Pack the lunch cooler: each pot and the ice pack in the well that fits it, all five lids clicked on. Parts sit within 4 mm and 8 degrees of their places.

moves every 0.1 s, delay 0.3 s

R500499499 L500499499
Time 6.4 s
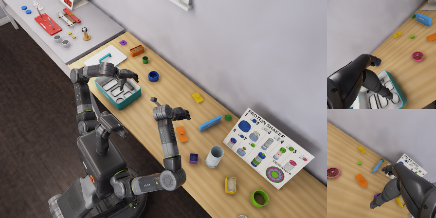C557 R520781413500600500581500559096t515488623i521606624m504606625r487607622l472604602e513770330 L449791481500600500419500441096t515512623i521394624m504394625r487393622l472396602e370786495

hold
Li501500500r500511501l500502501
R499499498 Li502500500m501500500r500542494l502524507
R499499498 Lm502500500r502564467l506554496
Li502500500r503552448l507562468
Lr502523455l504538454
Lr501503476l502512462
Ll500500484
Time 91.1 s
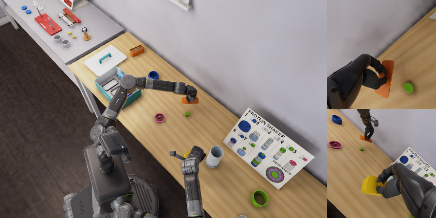C557 R541806373498599512552491585009t515532624i524555625m506558626r490543556l478542551e535780268 L547831485500600502422501438010t515468624i524444625m507442625r490457556l478458551e450773470

B502562530
B503566532
Rt499511497 B503567533
B503569533
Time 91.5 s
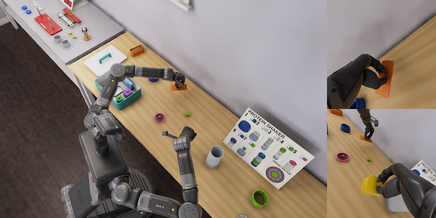C557 R530806402497599512546490589009t516533624i524555625m506558626r490543556l478542551e532780295 L528830515499600502427501432010t515468624i524444625m507442625r490457556l478458551e433773491

B502569533
B502569533
B502566532
B502563531
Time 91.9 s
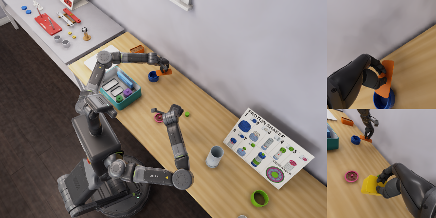C557 R514806439496599512537491593009t515532624i524555625m506558626r490543556l478542551e526780331 L500831551499600501433501425010t515468624i524444625m507442625r490457556l478458551e409773517

B502559529
B503554526
B503548523
B502542520
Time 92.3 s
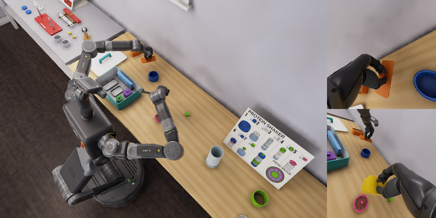C557 R494806472495599511528491596009t515532624i524555625m506558626r490543556l478542551e516780366 L470831582500600501441501419010t515468624i524444625m507442625r490457556l478458551e382773540

B501535517
B501527513
B501518509
B501510505
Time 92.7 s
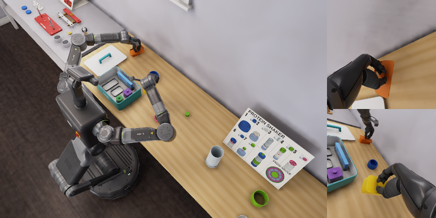C557 R479806494494599511522491597009t515532624i524555625m506558626r490543556l478542551e507780392 L448831602499600501446501416010t515468624i524444625m507442625r490457556l478458551e361773556

hold
Lt500492498i499502499m499506497
hold
hold
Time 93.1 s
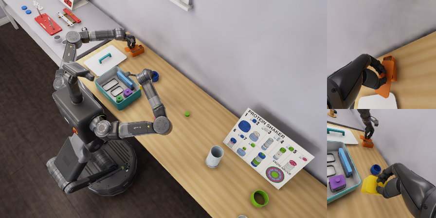C557 R473806502494599511519491598009t515532624i524555625m506558626r490543556l478542551e502780402 L439831609499600501448501415010t515468624i524444625m507442625r490457556l478458551e352773562

hold
L499499499
hold
hold
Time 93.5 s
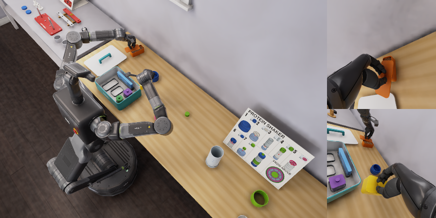C557 R473806501494599511520491598009t515532624i524555625m506558626r490543556l478542551e502780402 L440831609499600501448501415010t515468624i523444625m506442625r490457556l478458551e352773562

L502498502500498500500
L504498506500496500500
L509499513500492500500
L512500519500488499500
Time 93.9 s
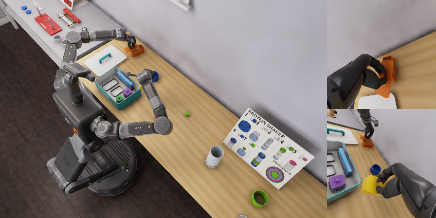C557 R473806501494599511520491598009t515532624i524555625m506558626r490543556l478542551e502780402 L440831609499600501449501414010t515468624i523444625m506442625r490457556l478458551e353773562

L513504520499487499500
L511506518500489499500
L508508511500493500500t499490497i500503499m500506497
L503507506501496500500t499492498m500505498
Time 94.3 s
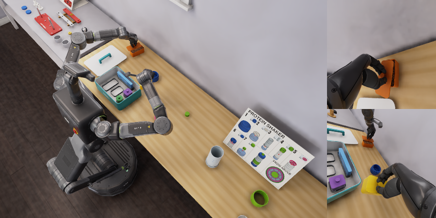C557 R473806502494599511520491598009t515532624i524555625m506558626r490543556l478542551e502780402 L444831615500600500460500408010t515468624i523444625m506442625r490457556l478458551e359774561

L500504501
hold
hold
R500499499
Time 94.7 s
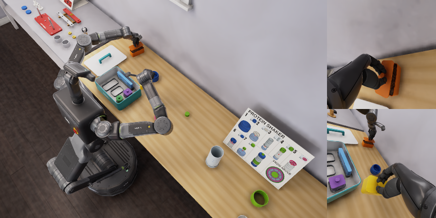C557 R473806501494599511520491598009t515532624i524555625m506558626r490543556l478542551e502780402 L447835620500600500468500405010t515468624i524444625m506442625r490457556l478458551e368778560

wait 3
L501505499499500501500
L503510499
L503513499
L502511499500499501500
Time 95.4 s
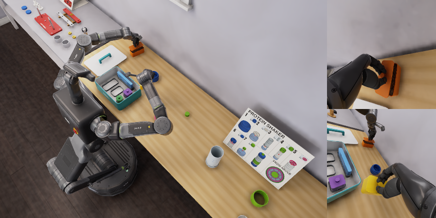C557 R473806501494599511520491598009t515532624i524555625m506558626r490543556l478542551e502780402 L447835620500600500468500405010t514468624i524444625m506442625r490457556l478458551e368778560

L500510499
L499509499e504503499
L499509499e503502499
L499511499
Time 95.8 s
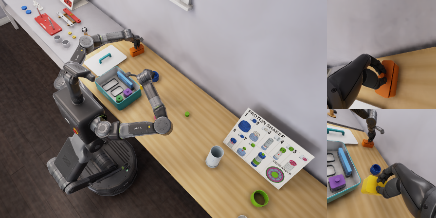C557 R473806502494599511520491598009t515532624i524555625m506558626r490543556l478542551e502780402 L448840620498600499469499405010t514468624i524444625m506442625r490457556l478458551e371781560

Lt500490497m500506497
Lt500489497m500507497
hold
hold
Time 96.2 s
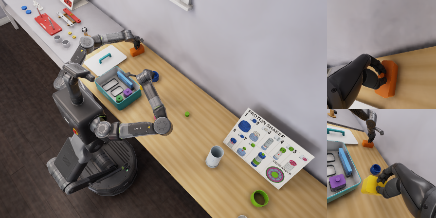C557 R473806501494599511520490598009t515532624i524555625m506558626r490543556l478542551e502780402 L448842620499600500469500405010t514468624i524445625m506442625r490457556l478458551e372781560

L498505500
L498499499
L498493500
L498485499
L498473494t500492498i499502500m500506497
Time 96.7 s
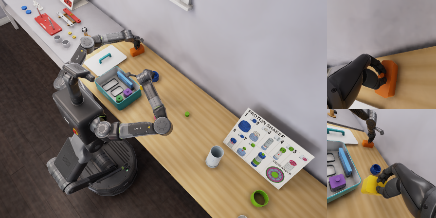C557 R473806501494599511520491598009t515532624i524555625m506558626r490543556l478542551e502780402 L448842620498600499469499405009t514468624i524445625m506442625r490457556l478458551e372781559

L498466486
Rt499512496i499497499 L499464470t500490497i499503499m500507497
L499467456t500491498e484472496
L499473446t500490497e484472495
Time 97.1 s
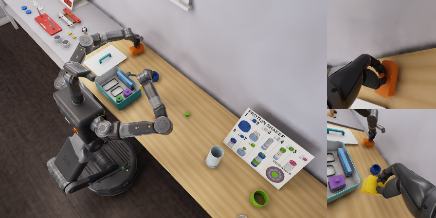C557 R473806502494599511519491598009t515532624i524555625m506558626r490543556l478542551e502780402 L448834618498600499469499405010t514468624i524444626m506442625r490457556l478458551e369777559

L498481443t501489497i499503499e487477495
L499490449m499508496e492485496
L499498459e497491497
L499504474
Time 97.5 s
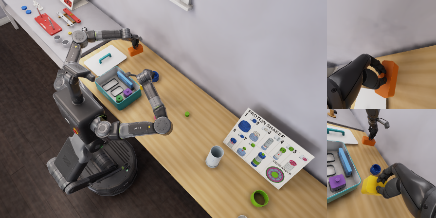C557 R473806501494599511520491598009t515533624i524555625m506558626r490543556l478542551e502780402 L447823598498600500469500405010t514468624i524445625m507442625r490457556l478458551e362766558

L499505486
L499505494
Lt500490497m500507497
Lt500489497
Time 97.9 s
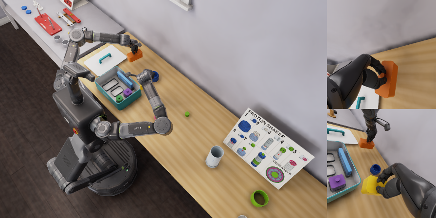C557 R473806501494599511520491598009t515533624i524555625m506558626r490543556l478542551e502780402 L447823587498600500469499405010t515468624i523444625m506442625r490457556l478458551e361764557

hold
hold
Lt500491497i500503499
Lt500493498i500502499m500506497 B495506500
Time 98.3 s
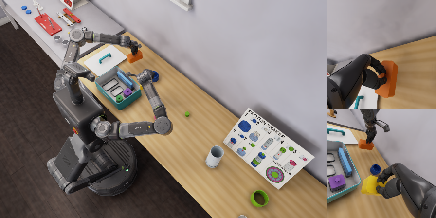C557 R473806501494599511519491598009t515533624i524555625m506558626r490543556l478542551e502780402 L447825586498600499469499405010t515468624i523444625m506442625r490457556l478458551e361764557

B486517499
B477528498
Lt500491497 B473533498
Lt500490497i499503499m499507497 B474531499
L500499500t500491497i499502499m499506497 B483521499
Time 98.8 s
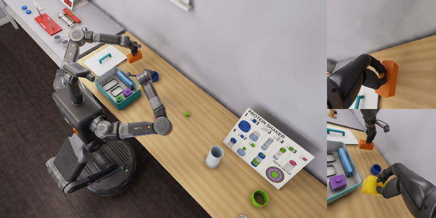C557 R470806501493599511520491598009t515533624i524555625m506558626r490543556l478542551e495780403 L444825586497600499469499405010t515468624i524444625m507442625r490457556l478458551e353764558

Lt499492498
Lt500491498
Lt500490497i500503499m500507497
Lt500489497i500504499
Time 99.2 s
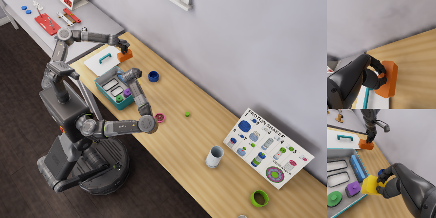C557 R452805504495599511520490598009t515533624i524555625m506558626r490543556l478542551e483780404 L426824588499600499469499405010t515468624i524444625m506442625r490457556l478458551e343764560

hold
hold
Lt500491498i499502500
Lt500493498m500506497
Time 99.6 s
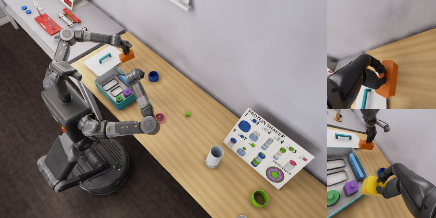C557 R456806503494599511520491597009t515533624i524555625m506558626r490543556l478542551e483780404 L430825588498600499469499405009t515468624i524444625m506442625r490457556l478458551e343764560

hold
Lt500491497i499503499
L499498499t500490497
L498498499t500489497m499507497
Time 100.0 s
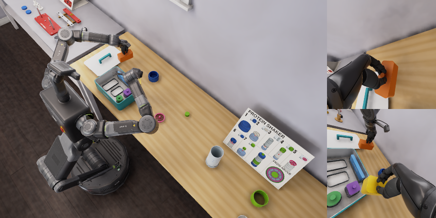C557 R454806503494599511520491598009t515533624i524555625m506558626r490543556l478542551e483780404 L429825588498600499469499405010t515468624i524444626m506442625r490457556l478458551e343764560

Lt500491498
L499497499t500492498i500502499m500506497
L499491498t500491498
L498482495
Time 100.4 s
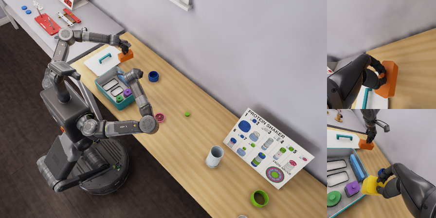C557 R454806503494599511520491598009t515533624i524555625m506558626r490543556l478542551e483780404 L429825588498600499469499405010t515468624i524445626m506442625r490457556l478458551e343764560

L492470484501499501500t500490497i499503499m499507497
L485464470501498501500t500489497
L478466454502497502500t500491497e487475490
L473475443502495503500t500490497e488476489
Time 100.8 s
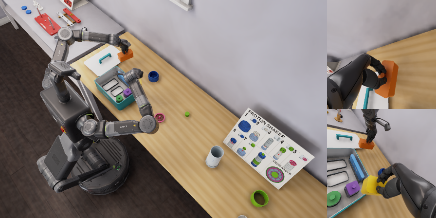C557 R455806503494599511520491598009t515533624i524555625m506558626r490543556l478542551e483780404 L429821587498600499469499405010t515468625i524444625m507442625r490457556l478458551e342761559

L471484436502495503500t500489497i499504499e492476487
L470493434501495504500e496479487
L470501435501495504500e502481487
L470512436501495504500m500508496e510486488
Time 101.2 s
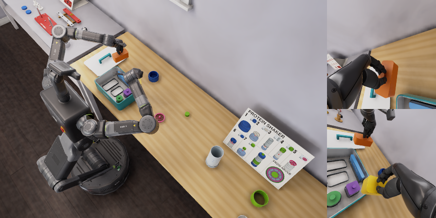C557 R454806503494599511520491598009t515533624i524555625m506558626r490543556l478542551e483780404 L419809568496600502474501403009t515468624i524444625m506442625r490457556l478458551e336752555

L473528444501496503500e519492490
L478541455500496503500
L485547470
L492544483500499502500
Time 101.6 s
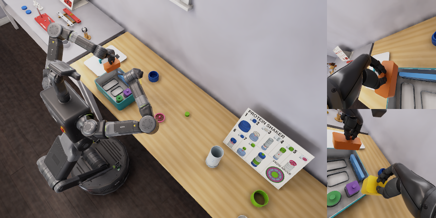C557 R455806503494599511520491598009t515533624i524555625m506558626r490543556l478542551e483780404 L409810545492600504479503402009t515468624i524445626m506442625r490457556l478458551e337746551

L496532493
L497519497
L498507499
L498501499
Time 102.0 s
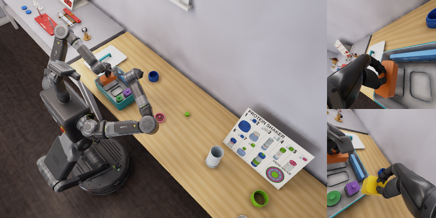C557 R455806503494599511520491598009t515533624i524555625m506558626r490543556l478542551e483780404 L403828531489599505483503402009t515468624i524445626m506442625r490457556l478458551e348749550

hold
Lt500491497i499503499m500507497
Lt500492498i499502499m500506497
Rt501511497m500491496 Lt500493498
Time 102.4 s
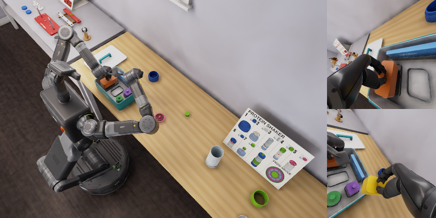C557 R455806503494599511520491598009t515533624i524555625m506558626r490543556l478542551e483780404 L402833531489599505483503402009t515468624i524445626m506442625r490457556l478458551e351751551

Lt500491497
Lt500490497i499503499m499507497
Lt500492497i500502499m500506497
Lt500493498
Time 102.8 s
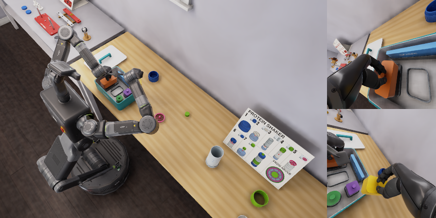C557 R455806503494599511520491598009t515533624i524555625m506558626r490543556l478542551e483780404 L402833531489599505483503402010t515468624i524444625m506442625r490457556l478458551e351751551

hold
hold
Lt500491498
L500501499t500489497i499503499m499507497
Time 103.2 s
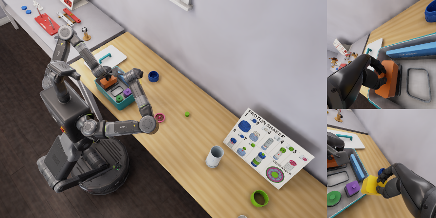C557 R455806503494599511520491598009t515532624i524555625m507558626r490543556l478542551e483780404 L402833531489599505483503402010t515468624i524445625m507442625r490457556l478458551e351751551

L501504499501499500500t500488497
L501507500t500492498i499502500m499506498
L500507500501500501500t500491498m500506497e507501498
L501505499i499504499m500507497
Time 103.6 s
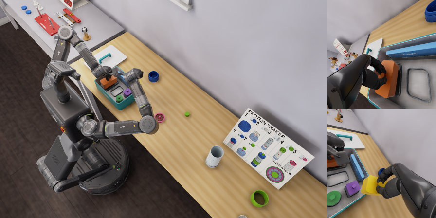C557 R455806503494599511520491598009t515532624i524555625m507558626r490543556l478542551e483780404 L403833531489599505483503402010t515468624i524445625m507442625r490457556l478458551e352752551

L505502499t500489497m500508496
L505502499500500499500
L501504500499500498500
L495506501498500495500t500491497i499503499m499507497
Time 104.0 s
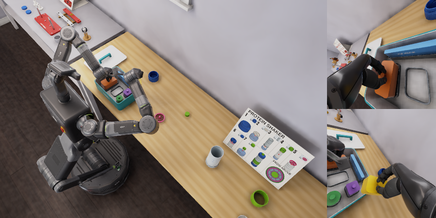C557 R455806503494599511520491598009t515532624i524555625m507558626r490543556l478542551e483780404 L403836531488599506483504402010t515468624i524444626m507442625r490457556l478458551e354752550

L491507502497499492500t500492498i500502499m499506498
L491506503497500492500
L495503501498500495500m500505498
Lt500491497m500507496
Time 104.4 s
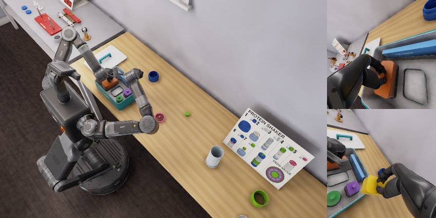C557 R455806503494599511520491598009t515532624i524555625m507558626r490543556l478542551e483780404 L404839531492600504483503401010t515469624i523445625m506443625r490457556l478458551e352754552

Lt500490497i499503499
L499502499t500489497i499504499m499508496
hold
Lt500494498i499502499m500504498
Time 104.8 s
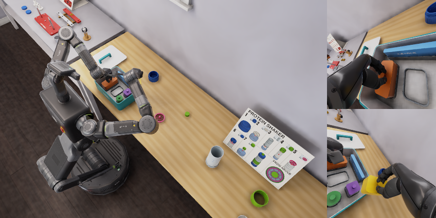C557 R454806503494599511520491598009t515532624i524555625m507558626r490543556l478542551e483780404 L402839532499600502484502401010t515468624i524444625m506442625r490457556l478458551e349755554

L499500499t500499500i500500499m501500500
L499498499t500501500i500499500m501499500
L499495499t500502500i500498500m500499500
L499490499t500503500i500498500m500498500
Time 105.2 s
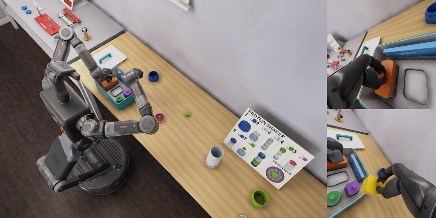C557 R455806503494599511520491598009t515532624i524555625m507558626r490543556l478542551e483780404 L402839532499600502484502401010t515468624i524444625m506441625r490457556l478458551e349755554

L498483499t500503500i500497500m500498500
R496499500500499500500 L497477502500499500500t500507500i500489500m500492499r500502502l500501501
R491501502500496500500 L496471509500496500500t500512500i500484500m500487500r500501504l501502505e480486497
R482504505500492500500 L494471520500491500500t500509500r500503505l500502504
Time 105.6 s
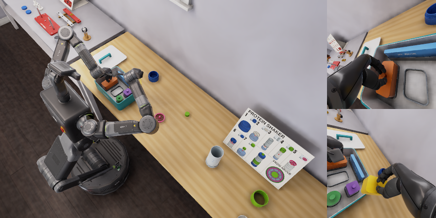C557 R455806503494599511520491598009t515532624i524555625m507558626r490543556l478542551e483780404 L402837531498600502484502401015t515470624i524442625m506439625r490457556l478458551e348754554

R471508509501486500500 L490477535500485500500t500505500r500501506l501502504
R460513513501480500500 L486487546499481500500l500501504
R452519516501476500500 L483495552499478499500r500499503l501500504
R449523516501475500500 L483502552500478499500r500500502e480511508
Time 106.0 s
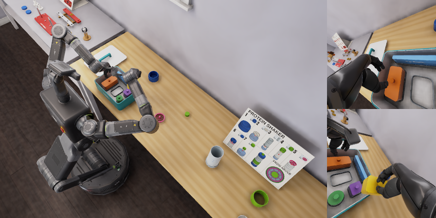C557 R450807504493599510512491599009t515532624i524555625m507558626r490543556l478542551e483780406 L401826537498600502492502400039t514481624i524427625m507427625r490460561l478460555e341750553

R449528515502476500500 L484506551501478500500r500500502e485510507
R456532513502479501500 L485508550501478500500l500500501e489511507
R466535510501483501500 L485509550500477499500e492513507
R478532506501489501500 L485510550501478499500
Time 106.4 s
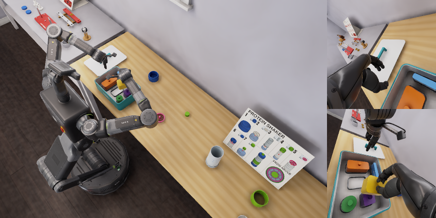C557 R428818512490599509475489596009t515532624i524555625m507558626r490543556l478542551e483787420 L394826561499600500526500404041t514481624i524425625m507426625r490460565l479461559e329754557

R488524502501494500500 L485510549501479500500
R495515499 L486509544501480500500
L488507537501483499500
L492505528501487499500
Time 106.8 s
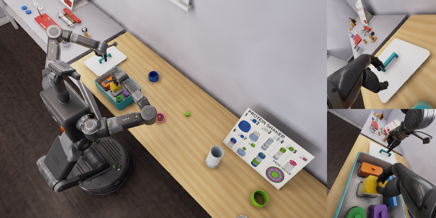C557 R418830515487599508459488591010t515532624i524555625m507558626r490543556l478542551e481794427 L388830579500600499552500414041t514481624i524425625m507426625r490460566l479461560e326759559

L495503518501492500500e505502501
L497501509501496500500
hold
R500499499
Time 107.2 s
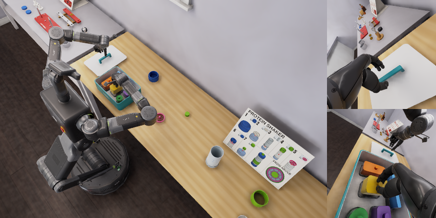C557 R417833515488599508458488590009t515532624i524555625m507558626r490543556l478542551e481796428 L384833594500600499570499428041t514481624i524425625m507426625r490460566l479461560e326764562

L500499498500500500500
R500499499
Rt499512497
R500500499
R500504499499499501500
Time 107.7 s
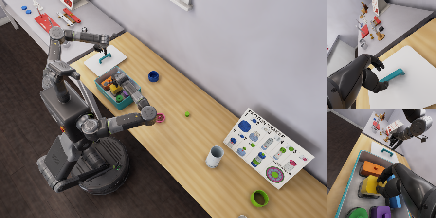C557 R417833515488599508458488590009t515532624i524555625m507558626r490543556l478542551e481796428 L383833596500600500571500430041t514481624i524425625m507426625r490460566l479461560e327764562

R500507499499499502500
R500508499
R501506499 L500498499
R505503499
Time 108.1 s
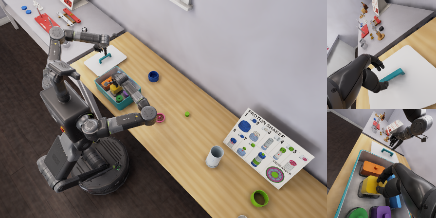C557 R417834515487599507458488590010t515532624i524555625m507558626r490543556l478542551e481797428 L384833596500600500571500430041t514481624i524425625m507426625r490460566l479461560e327764562

R506501498500500499500
R503504499499500498500
R497507500499500496500i500498499
R492507501498500492500
